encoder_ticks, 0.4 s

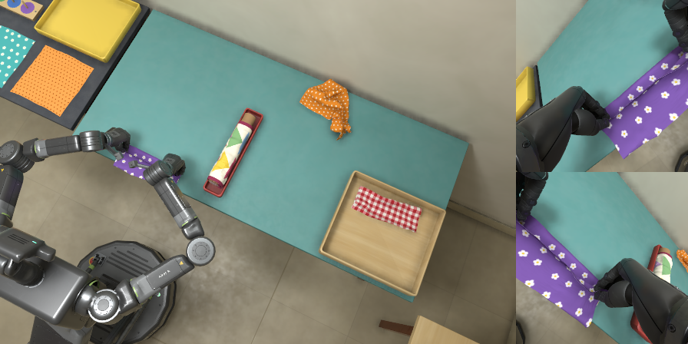R joints 91 36 -79 97 64 -81 51, 563 -123 43, -19 -3 -98, 97 15 -19, 0, tips 15 39 126, 22 52 126, 4 48 127, -13 47 122, -27 49 109. L joints 83 28 -68 94 56 -89 51, 566 91 44, -19 3 -98, -97 13 19, 0, tips 15 -40 125, 21 -51 126, 4 -49 127, -13 -47 121, -27 -48 109. Torso joints 186. Base. Camera 291 -616 1626, 25 11 -96, 43 -90 1
3081,2453,1150,3147,2774,1131,2632,0,15,39,126,22,52,126,4,48,127,-13,47,122,-27,49,109,2996,2371,1272,3121,2684,1037,2631,0,15,-40,125,21,-51,126,4,-49,127,-13,-47,121,-27,-48,109,186,0,0,2048

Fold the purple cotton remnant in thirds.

3074,2443,1146,3124,2773,1136,2622,0,16,56,120,21,43,123,5,44,124,-13,48,122,-27,49,109,2988,2365,1270,3098,2684,1048,2619,0,16,-56,120,21,-43,123,5,-44,124,-13,-46,121,-27,-48,109,186,0,0,2048
